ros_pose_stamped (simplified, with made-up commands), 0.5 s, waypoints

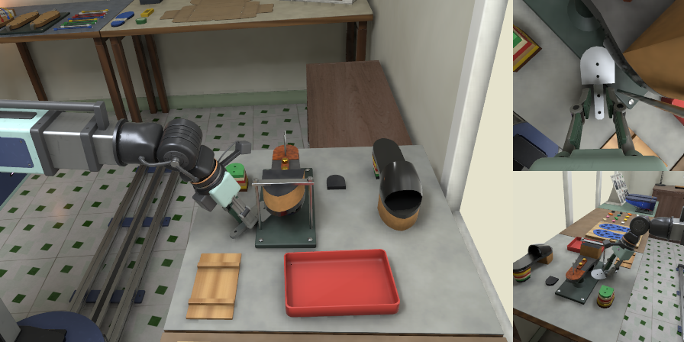R 675 34 787, 38 19 -90, 72 -67 16, 25. Camera 801 -654 1386, -11 81 -57, 99 7 -8
pose: {position: {x: 0.6747, y: 0.0345, z: 0.7870}, orientation: {x: -0.887, y: -0.407, z: -0.219, w: 0.008}}
gripper: {position: 0.0253}

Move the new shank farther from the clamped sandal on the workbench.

pose: {position: {x: 0.6753, y: 0.0346, z: 0.7867}, orientation: {x: -0.887, y: -0.407, z: -0.220, w: 0.008}}
gripper: {position: 0.0012}
